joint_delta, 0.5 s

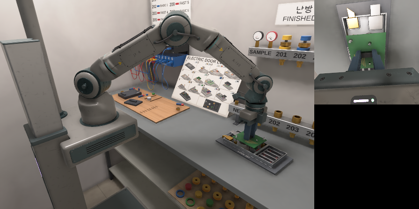R joints 54 55 11 75 -12 51 -124, 483 -456 64, 0 1 -100, 99 -10 0, 26. Torso joints 545. Base. Camera -220 -750 511, 57 72 -40, 77 -64 -5

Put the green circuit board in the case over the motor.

R498512498499498488502494 B500500500
